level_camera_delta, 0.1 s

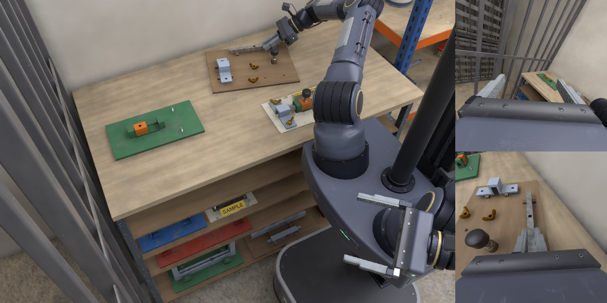R 106 975 1335, -81 57 -12, -14 0 99, 14. L 211 691 377, -93 7 36, 33 -29 90, 110. Base. Camera 1003, -3 77 64, 100 4 0

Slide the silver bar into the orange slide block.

R500495500500500500486 L500500500500500500500 B500500500
